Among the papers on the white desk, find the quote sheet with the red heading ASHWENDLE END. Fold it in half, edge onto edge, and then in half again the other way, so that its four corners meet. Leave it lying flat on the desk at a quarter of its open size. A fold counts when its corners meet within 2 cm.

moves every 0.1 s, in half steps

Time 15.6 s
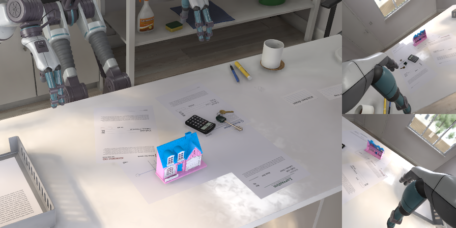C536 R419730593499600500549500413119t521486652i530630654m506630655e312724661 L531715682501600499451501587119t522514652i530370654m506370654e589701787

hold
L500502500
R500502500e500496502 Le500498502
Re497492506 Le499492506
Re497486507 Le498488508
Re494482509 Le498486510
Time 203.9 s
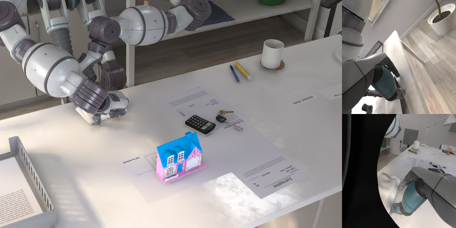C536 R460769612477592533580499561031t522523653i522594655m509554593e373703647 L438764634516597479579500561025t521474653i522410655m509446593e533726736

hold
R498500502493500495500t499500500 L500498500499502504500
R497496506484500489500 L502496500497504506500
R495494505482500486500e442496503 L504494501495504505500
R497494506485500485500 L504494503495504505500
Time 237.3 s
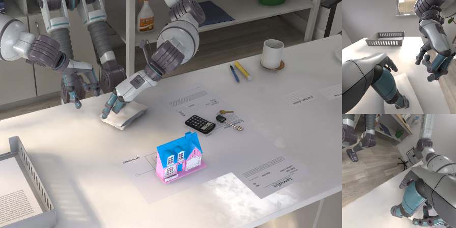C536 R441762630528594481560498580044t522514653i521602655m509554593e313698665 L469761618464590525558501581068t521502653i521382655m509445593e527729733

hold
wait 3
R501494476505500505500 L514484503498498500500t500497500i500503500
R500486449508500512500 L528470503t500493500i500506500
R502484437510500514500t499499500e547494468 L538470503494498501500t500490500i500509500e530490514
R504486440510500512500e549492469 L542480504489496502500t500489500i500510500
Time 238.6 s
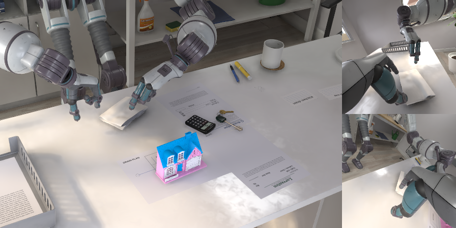C536 R445758605508600497565497576044t521513654i521602655m509554593e337698652 L491755620459591498551524583048t521489653i522395655m509446593e538733749

R542502441511516516500e590490468 L565508511477492506500t500484499i501516499m500500497
R542504441511516518500e596486470 L563508510477492506500t500499500i500501500m500499500
R544504441511516518500e605486473 L559508509477492506500
R544506441511516516500e610486478 L537508507485494505500t500507500i499492500
R542504443509514516500 L514502501
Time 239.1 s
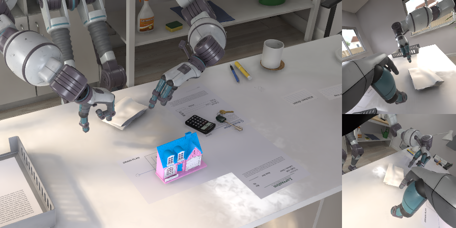C536 R456759590493599509576499565044t521513654i521602655m509554593e364695645 L504757622456587479544541580045t521487653i522397655m509445593e541740762

R525504464504510511500
hold
R498500500
hold
R500500500500500500500
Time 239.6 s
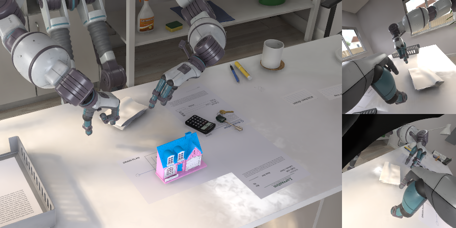C536 R458759587490599510577501563044t521513654i521602655m509554593e374694644 L504757622456587480544541580045t521487653i521397655m509445593e541740762

R500502498
L498502498
hold
L498500500
hold
hold
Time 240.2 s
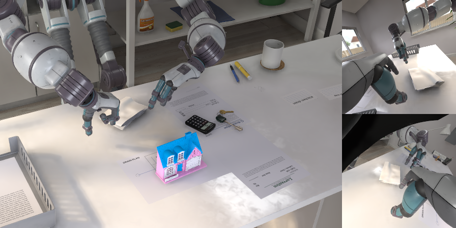C536 R458759587490599510577501563044t521513654i521602655m509554593e374694644 L504757621456587480544541580045t521487653i521397655m509445593e541740761

hold
R476476497496500497500t500496500i500504500 L512474511t500503500i500498500
R452450495491500494500t500493500i500507500 L526448521t500506500i500494500
R440436495489500492500t500490500i500510500 L531434528t500509500i500491500
R442440497492500490500t500489500i500511500e420478505 L527438528t500511500i500489500
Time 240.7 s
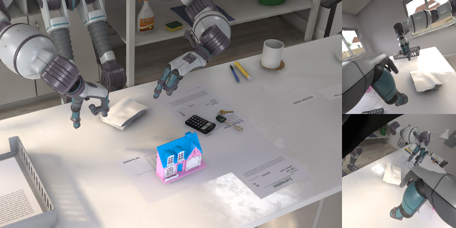C536 R449749586494600504577502563056t521506654i521611655m509554593e362691644 L509747626456587479544541580055t521493653i521390655m509445593e545738764

R444442493491500492500t500488500i500511500 L530440524t500512500i500489500
R449448492491500492500t500488500i500509501 L530444522t500512500i500489500
R468468496t500489499i500511499 L517464516t500511500e523482508
R488488500t500490498i500510498 Lt500510499i501490498
Lt500507498
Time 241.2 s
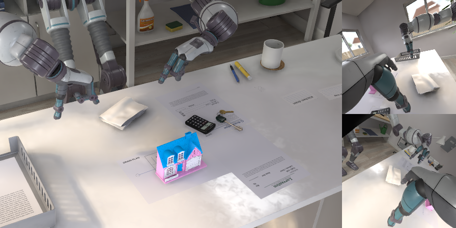C536 R440740585499600499578501563082t521488652i521628653m509554593e348687646 L513737630456588479544541580081t521511653i522374654m509445593e551733767

L501504496500500500500t500504499
hold
hold
L502498502
R500500500 L504498503
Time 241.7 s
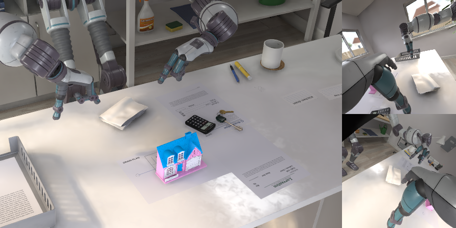C536 R440740584499600499578501563085t521486652i521629653m509554593e349687646 L513737630456588479544541580085t521514652i522371653m509445593e551734767

hold
hold
hold
hold
hold
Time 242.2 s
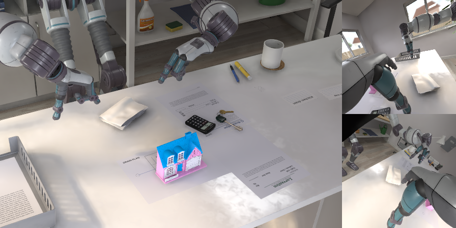C536 R440740584499600500578501563085t521486652i521629653m509554593e348687646 L514737630456588479544541580086t521514652i522371653m509445593e551733767

hold
hold
hold
